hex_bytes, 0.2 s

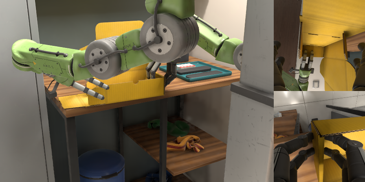R 75 344 1128, -28 96 0, -89 -26 -38, 15, tips 18 -16 144, 18 15 144, -18 14 144, -18 -16 145. L -159 326 1033, 68 55 48, -59 1 81, 126, tips 19 83 141, 18 -83 141, -18 -83 141, -18 83 141. Base. Camera 1183, 0 32 95, 100 1 0

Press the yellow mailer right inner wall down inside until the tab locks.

800805802800800800FF98008008008008008008008008008008008007117D57B073A85B63A0008008217EA8007EF7E88007FA7F78007F3803800800800
